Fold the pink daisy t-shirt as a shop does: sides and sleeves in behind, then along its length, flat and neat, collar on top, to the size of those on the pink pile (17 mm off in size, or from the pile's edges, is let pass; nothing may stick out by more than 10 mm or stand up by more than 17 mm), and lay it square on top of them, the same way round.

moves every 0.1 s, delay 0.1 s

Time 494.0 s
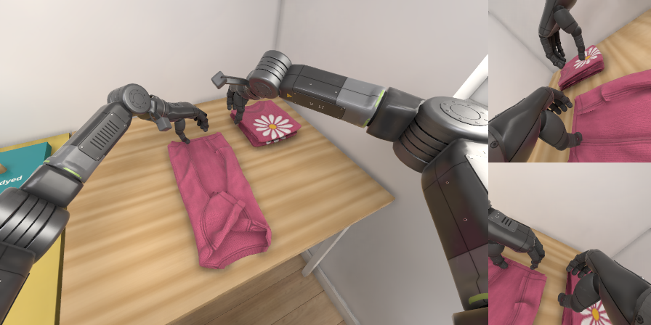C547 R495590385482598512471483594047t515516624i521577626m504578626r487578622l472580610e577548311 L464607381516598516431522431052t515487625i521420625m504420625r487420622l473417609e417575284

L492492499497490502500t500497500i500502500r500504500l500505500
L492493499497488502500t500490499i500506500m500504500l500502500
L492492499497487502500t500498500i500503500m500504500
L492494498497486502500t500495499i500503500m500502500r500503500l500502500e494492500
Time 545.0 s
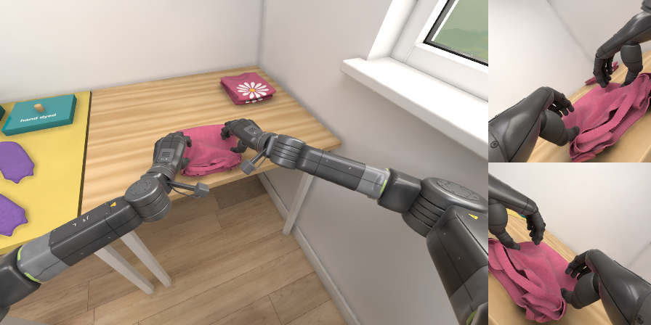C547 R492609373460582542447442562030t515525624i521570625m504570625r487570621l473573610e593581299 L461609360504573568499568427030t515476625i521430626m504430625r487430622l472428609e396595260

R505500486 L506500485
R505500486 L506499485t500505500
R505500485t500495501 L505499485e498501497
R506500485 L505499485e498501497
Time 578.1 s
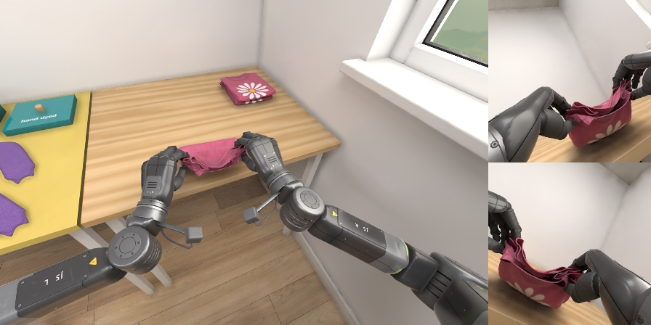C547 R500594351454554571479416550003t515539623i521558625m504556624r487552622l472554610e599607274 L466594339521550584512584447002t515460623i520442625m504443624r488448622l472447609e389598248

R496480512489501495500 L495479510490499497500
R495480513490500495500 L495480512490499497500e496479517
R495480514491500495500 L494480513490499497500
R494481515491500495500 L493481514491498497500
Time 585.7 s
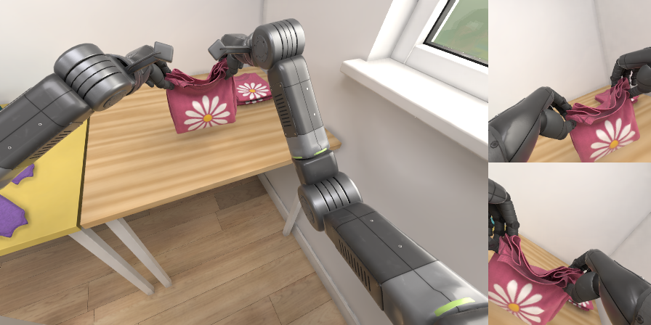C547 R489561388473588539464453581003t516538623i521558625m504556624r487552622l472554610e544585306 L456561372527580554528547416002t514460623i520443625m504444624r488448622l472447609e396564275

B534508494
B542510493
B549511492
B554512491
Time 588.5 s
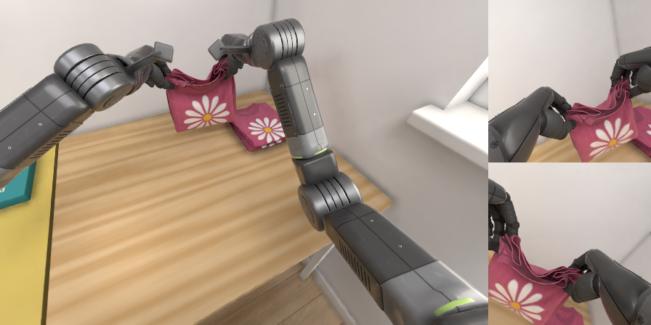C547 R489561388473588539464453581003t516538623i521558625m504556624r487552622l472554610e544585305 L456561372527580554528547416002t514460623i520443625m504444624r488448622l472447609e396564275

hold
hold
hold
hold
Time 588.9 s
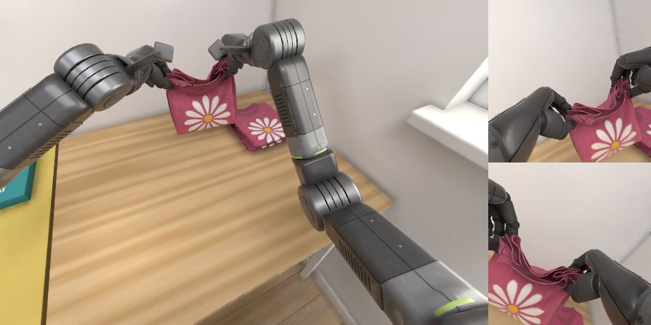C547 R489561388473588539464453581003t516538623i521558625m504556624r487552622l472554610e544585305 L456561372527580554528547416002t514460623i520443625m504444624r488448622l472447609e396564275

hold
hold
hold
hold
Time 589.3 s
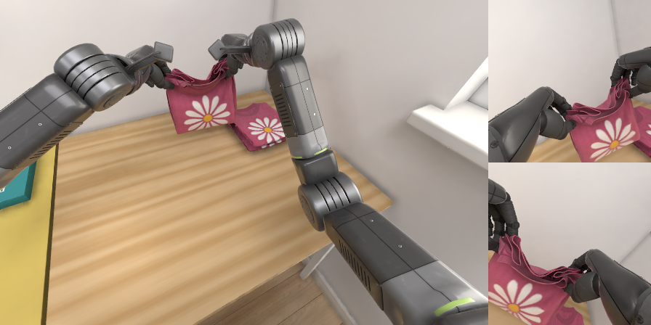C547 R489561388473588539464453581003t516538623i521558625m504556624r487552622l472554610e544585305 L456561372527580554528547416002t514460623i520443625m504444624r488448622l472447609e396564275

hold
hold
hold
hold
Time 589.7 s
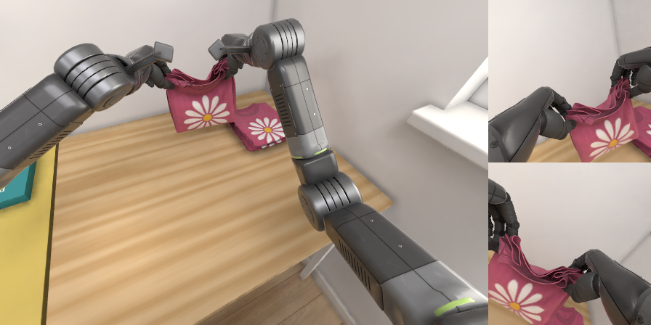C547 R489561388473588539464453581003t516538623i521558625m504556624r487552622l472554610e544585305 L456561372527580554528547416002t514460623i520443625m504444624r488448622l472447609e396564275

hold
hold
hold
hold
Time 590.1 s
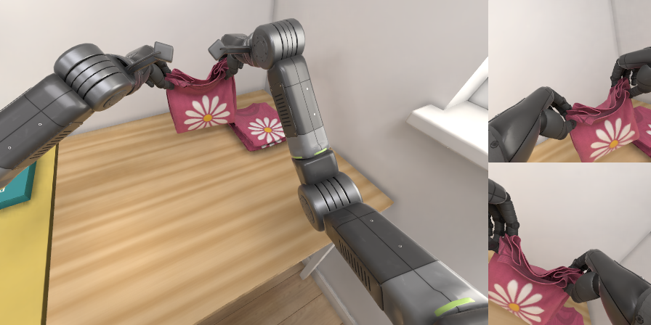C547 R489561388473588539464453581003t516538623i521558625m504556624r487552622l472554610e544585305 L456561372527580554528547416002t514460623i520443625m504444624r488448622l472447609e396564275

R502498499 L502499499
R506498499 L506498498
R512497498e513499502 L512497498
R516498498e522498503 L517497497
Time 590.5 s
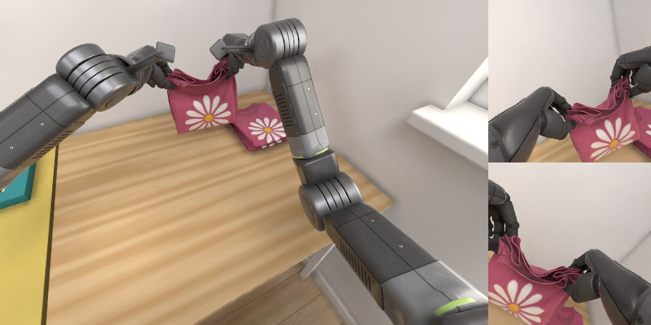C547 R490561388473588539464453581003t516538623i521558625m504556624r487552622l472554610e544585305 L457561372527580554528547416002t514460623i520443625m504444624r488448622l472447609e396564276

R519497498500501500500e527496504 L520497498
R521497498e529496504 L522497497
R522497498e529496503 L522497497
R524498498500501499500e525498501 L524497497500501501500
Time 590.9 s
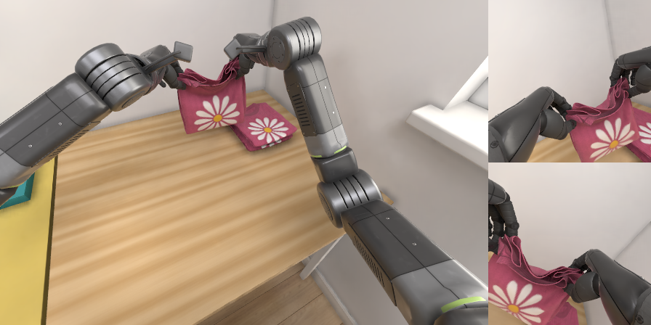C547 R498560387474588539465453581003t516538623i521558625m504556624r487552622l472554610e553584307 L465560371527580554528547416002t514460623i520443625m504444624r488448622l472447609e400564278

R524498498 L525497497
R525498498 L526497497
R526498499 L526498496
R527498499500501500500 L527499497
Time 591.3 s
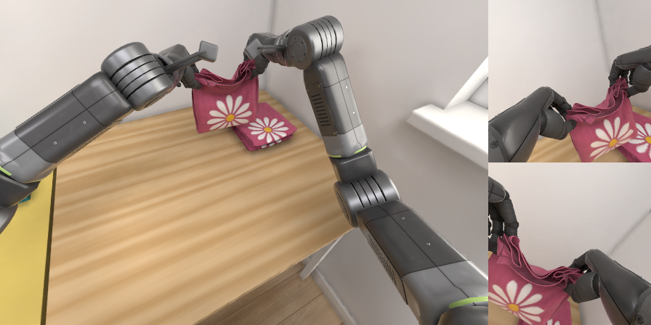C547 R507560387475588540465453581003t516538623i521558625m504556624r487552622l472554610e562584307 L474560371527580554527547416002t514460623i520443625m504444624r488448622l472447609e406563282

R527498498 L528499497
R527499498500501499500 L528499497e520496509
R526499498 L528498496
R526499498500501499500 L526498497
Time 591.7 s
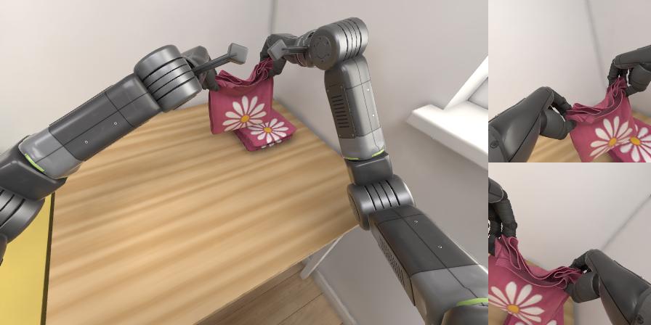C547 R517560387475588540466454582003t516538623i521558625m504556624r487552622l472554610e568585305 L485560370527580553527547416002t514460623i520443625m504444624r488448622l472447609e413563286

R525500498 L526500497
R525500499 L525500498
R523500499500501499500 L524500497
R522500498 L523501497499500500500
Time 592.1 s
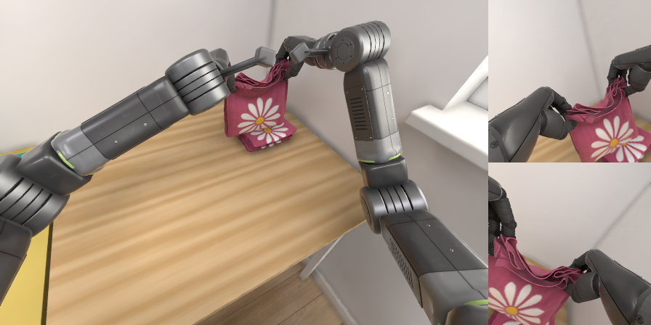C547 R527560387476588540466454582003t516538623i521558625m504556624r487552622l472554610e574586304 L495560370527580553527547416002t514460623i520443625m504444624r488448622l472447609e421563289

R521501498 L522501497e518496506
R520502498 L520501498
R519503499499501499500 L519502498
R517501499 L517502498
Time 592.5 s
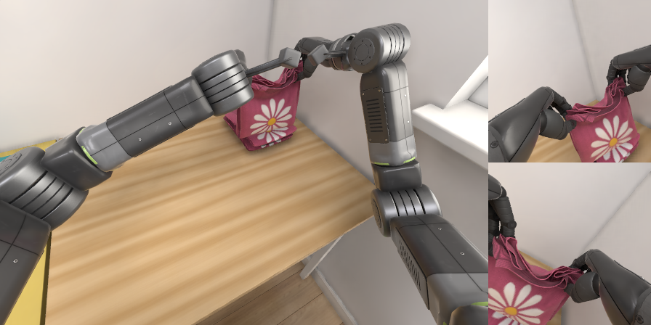C547 R536561387477589540467454582003t516538623i521558625m504556624r487552622l472554610e579587302 L504561369526581553527546415002t514460623i520443625m504444624r488448622l472447609e428561291

R515501499 L516502497
R514502498 L514503498499500500500
R512502498 L513502498
R511501499500501500500 L511502498
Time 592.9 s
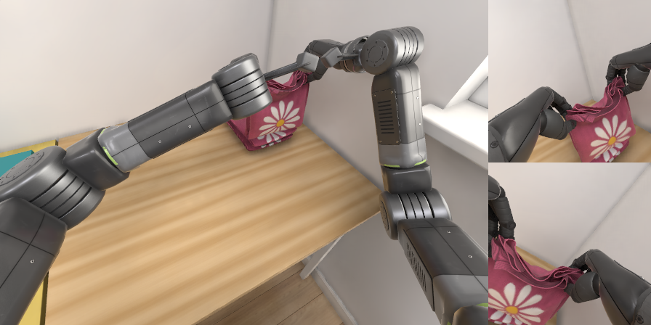C547 R541562387478589540467455583003t516538623i521558625m504556624r487552622l472554610e583587300 L510562368526581552527546415002t514460623i520443625m504444624r488448622l472447609e434561292

R509501499 L509501498
R505500499 L505501498
hold
hold
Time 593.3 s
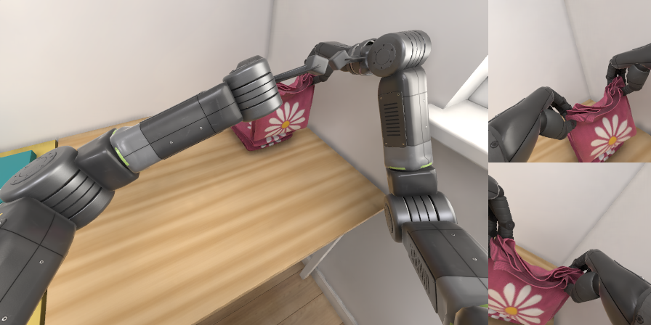C547 R545563387478589540468455583003t516538623i521558625m504556624r487552622l472554610e585588299 L513563368526581552527546415002t514460623i520443625m504444624r488448622l472447609e437562293

L499498499
hold
hold
hold
R498498498
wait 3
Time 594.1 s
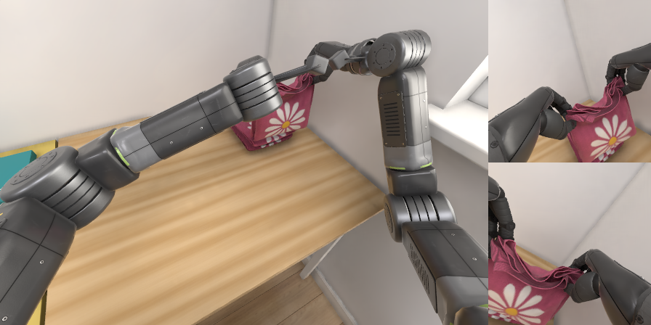C547 R545563387478589540468455583003t516538623i521558625m504556624r487552622l472554610e585588299 L513563368526581552527546415002t514460623i520443625m504444624r488448622l472447609e438562293

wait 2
R499500499 L500500498e500494500
R499501500 L500501497500499500500e499492501
R499502500501500499500 L500502496e499491501
R498503500 L500503496e500494501
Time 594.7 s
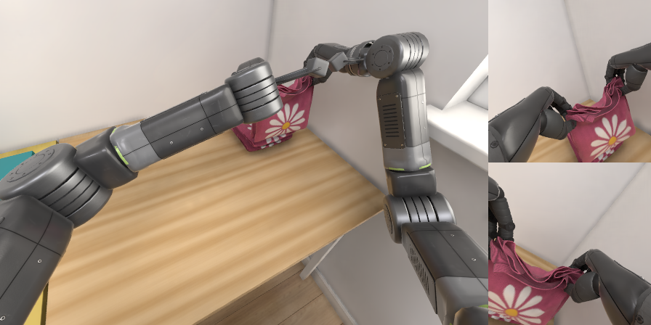C547 R545564387478589540468455583003t516538623i521558625m504556624r487552622l472554610e585588299 L514564368526581552527546415002t514460623i520443625m504444624r488448622l472447609e437560293

R498502500 L501502497500499500500e501496500
R498503500 L501503497
R498504501 L500504497500499500500
R498504501 L500504498500499500500
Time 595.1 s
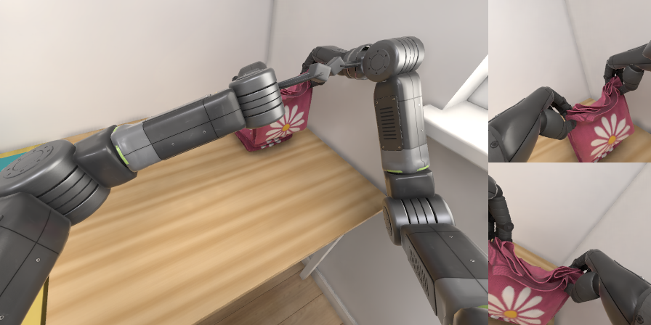C547 R544566388479589541467454583003t516538623i521558625m504556624r487552622l472554610e584589298 L514566367525581552528546416002t514460623i520443625m504444624r488448622l472447609e437559293

R497504502 L500504498
R497504502 L500504498499499500500
R497505502 L499505498
R498505502 L499506499
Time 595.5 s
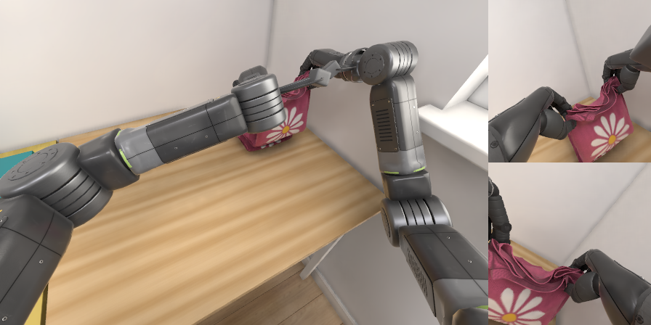C547 R543568389479589541467454583003t516538623i521558625m504556624r487552622l472554610e584590298 L514568367525582552529545416002t514460623i520443625m504444624r488448622l472447609e437560293

R497506503 L498506500
R497506504 L497506502
R496506505 L496506504
R496506505 L496506505
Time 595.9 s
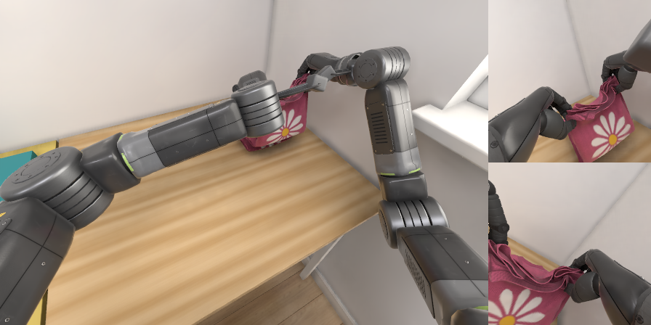C547 R543571390479589541467454583003t516538623i521558625m504556624r487552622l472554610e583591298 L514571368524582552529545416002t514460623i520443625m504444624r488448622l472447609e437562293

R495506505499500499500 L495506506
R495506505 L494507507
R495505506 L493507508499500499500
R495506506 L493506508
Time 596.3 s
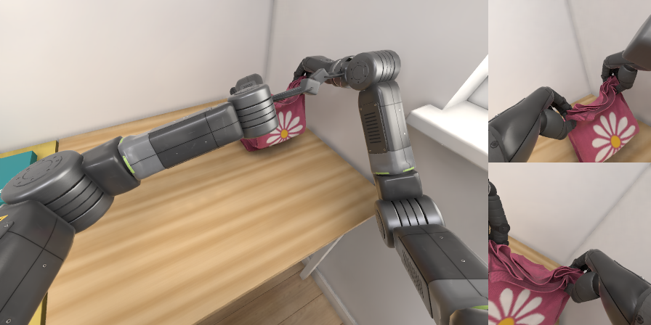C547 R541573393479589540467455583003t516538623i521558625m504556624r487552622l472554610e582591298 L513574370524582552529545416002t514460623i520443625m504444624r488448622l472447609e437563292

R495506506 L493506508
R495506506499500500500 L494506507
R495506506 L495506507
R495506506 L495506506499500500500
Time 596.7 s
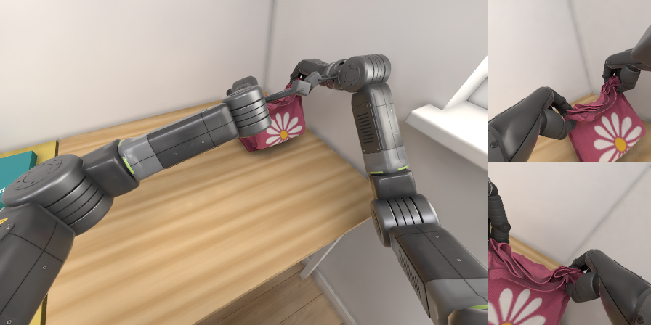C547 R540577396479590539467456584003t516538623i521558625m504556624r487552622l472554610e580591299 L510577374525582551530544415002t514460623i520443625m504444624r488448622l472447609e436565292

R496506505 L495506506e500499500
R496505505 L495506506
R496505505 L495505506500500499500
R496505505499500499500 L496505505
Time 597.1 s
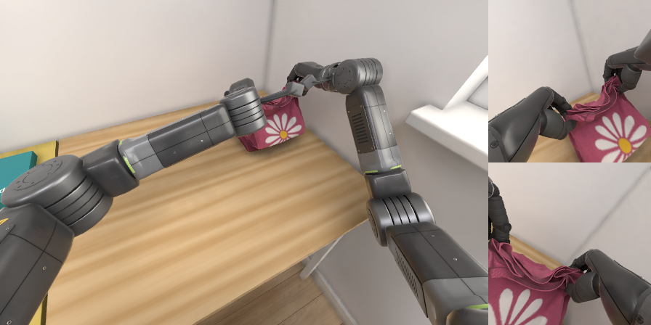C547 R538579398479590539467456584003t516538623i521558625m504556624r487552622l472554610e578591299 L509580377525583550530543415002t514460623i520443625m504444624r488448622l472447609e436565292

R496505504 L496505505499501499500
R496504504 L496504505
R496504504 L496504504
R496504504 L496503504499500500500
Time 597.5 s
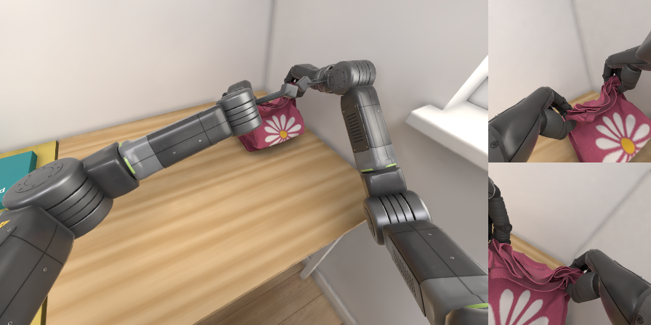C547 R537582400480590538467457584003t516538623i521558625m504556624r487552622l472554610e577591300 L507582379526583549529542414002t514460623i520443625m504444624r488448622l472447609e435566292

R497503503 L496503504
R497503502 L497503503
R498502502 L497503503
R498502502 L497502502500501500500
